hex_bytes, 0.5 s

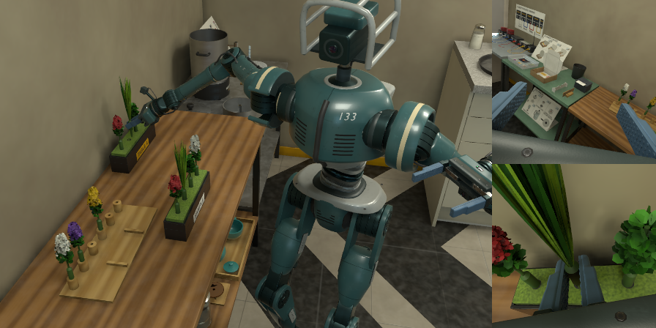R -456 928 1668, -85 53 2, 2 1 100, 14. L 398 609 803, -92 11 -37, -38 -4 93, 110. Base. Camera 1080, 0 56 83, 100 0 0

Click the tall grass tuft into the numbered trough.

85586A87679D7FE846FFF800800800800800800000800800800
